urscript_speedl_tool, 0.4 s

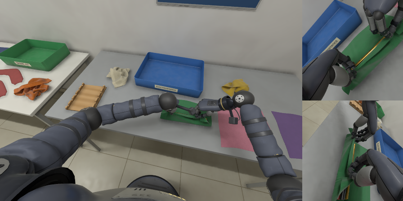R 266 580 340, -3 100 1, -91 -3 41, 0, tips 16 48 121, 21 57 125, 4 54 124, -12 52 122, -28 53 109. L 115 583 364, -3 100 -8, -42 -9 -91, 0, tips 15 -47 121, 21 -57 125, 4 -56 124, -12 -52 122, -28 -54 109. Base. Head 10 52. Camera 648, 0 79 61, 100 0 0

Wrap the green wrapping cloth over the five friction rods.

speedl(in_tool([-0.002, 0.000, 0.000, 0.00, 0.00, 0.00]), a=5) # right
rq_move(255) # right
set_thumb([0.000, 0.000, 0.000]) # right
set_index([0.000, 0.000, 0.000]) # right
set_middle([0.000, 0.000, 0.000]) # right
set_ring([0.000, 0.000, 0.000]) # right
set_little([0.000, 0.000, 0.000]) # right
speedl(in_tool([0.000, -0.003, -0.001, -0.01, 0.00, 0.01]), a=5) # left
rq_move(255) # left
set_thumb([0.000, 0.000, 0.000]) # left
set_index([0.000, 0.000, 0.000]) # left
set_middle([0.000, 0.000, 0.000]) # left
set_ring([0.000, 0.000, 0.000]) # left
set_little([0.000, 0.000, 0.000]) # left
set_base([0.000, 0.000, 0.000])
set_head([0.00, 0.00])
